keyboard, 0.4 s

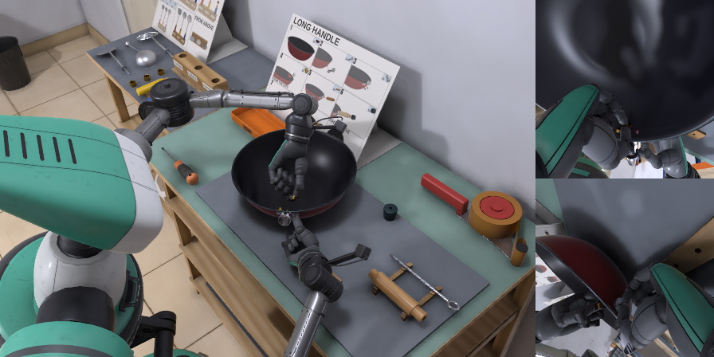R -10 871 800, -39 -28 88, 11 93 34, 0, tips 18 36 106, 19 55 108, 6 45 65, -10 42 58, -22 41 53. L -8 855 840, -3 38 -92, 43 -83 -36, 0, tips 17 -35 107, 19 -54 108, 7 -45 64, -10 -43 57, -22 -41 52. Base. Camera 952, -5 68 73, 100 8 0

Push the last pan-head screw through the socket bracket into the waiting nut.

R> r2 w1
